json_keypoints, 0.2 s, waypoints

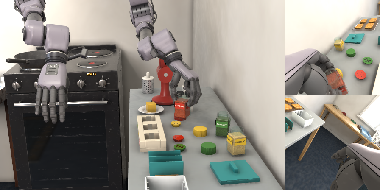R 621 41 984, 0 0 -100, 100 0 0, 96, tips 15 -12 123, 26 105 124, 5 106 125, -16 106 122, -40 102 103. L 447 411 943, 21 -14 -97, -55 -83 0, 38, tips 14 -20 124, 23 -73 125, 5 -73 125, -12 -41 57, -27 -39 53. Base. Camera 1681 254 1352, -96 2 -30, 3 100 -2
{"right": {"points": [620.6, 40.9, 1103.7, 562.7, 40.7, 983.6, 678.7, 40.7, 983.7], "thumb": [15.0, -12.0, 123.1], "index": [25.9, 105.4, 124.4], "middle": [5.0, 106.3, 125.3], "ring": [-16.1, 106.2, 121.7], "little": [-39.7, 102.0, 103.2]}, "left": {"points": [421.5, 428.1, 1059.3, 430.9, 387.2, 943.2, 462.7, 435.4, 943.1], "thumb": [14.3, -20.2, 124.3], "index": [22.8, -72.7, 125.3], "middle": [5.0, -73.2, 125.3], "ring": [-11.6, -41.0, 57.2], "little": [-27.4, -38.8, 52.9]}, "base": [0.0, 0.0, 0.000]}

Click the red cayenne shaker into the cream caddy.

{"right": {"points": [620.6, 41.2, 1103.6, 562.6, 41.1, 983.6, 678.6, 41.2, 983.6]}, "left": {"points": [470.0, 400.5, 1069.7, 472.5, 362.7, 953.9, 506.0, 389.3, 953.8], "thumb": [18.6, -57.3, 111.1], "index": [20.8, -53.2, 120.2], "middle": [5.0, -53.6, 118.5], "ring": [-11.5, -41.4, 56.9], "little": [-27.3, -39.2, 52.1]}}
